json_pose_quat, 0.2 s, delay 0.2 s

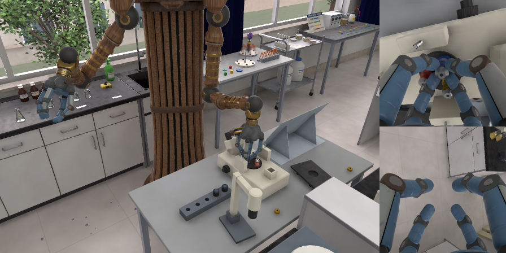R 622 -520 468, 67 -21 -71, -20 -98 10, 50, tips 0 -35 179, 35 0 179, 0 35 179, -35 0 179. L 507 367 142, 11 -5 -99, -43 -90 -1, 18, tips 0 19 179, 21 0 179, 0 -19 179, -18 1 179. Base. Camera 1729 34 1073, -85 2 -52, 4 100 -2
{"right": {"position": [0.622, -0.520, 0.468], "rotation": [0.085, 0.921, -0.072, 0.373], "gripper": 0.050, "thumb": [0.000, -0.035, 0.179], "index": [0.035, 0.000, 0.179], "middle": [0.000, 0.035, 0.179], "ring": [-0.035, 0.000, 0.179]}, "left": {"position": [0.507, 0.367, 0.142], "rotation": [0.010, 0.973, -0.221, 0.060], "gripper": 0.018, "thumb": [0.000, 0.019, 0.179], "index": [0.021, 0.000, 0.179], "middle": [0.000, -0.019, 0.179], "ring": [-0.018, 0.001, 0.179]}, "base": [0.000, 0.000, 0.000]}

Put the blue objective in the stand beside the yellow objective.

{"right": {"position": [0.623, -0.520, 0.468], "index": [0.035, 0.000, 0.178], "middle": [0.000, 0.035, 0.178], "ring": [-0.034, 0.000, 0.179]}, "left": {"position": [0.506, 0.366, 0.140], "rotation": [0.020, 0.943, -0.328, 0.055], "gripper": 0.020, "thumb": [0.000, 0.020, 0.179], "index": [0.022, -0.001, 0.179], "middle": [0.000, -0.020, 0.179], "ring": [-0.019, 0.001, 0.179]}, "base": [0.000, 0.000, 0.001]}
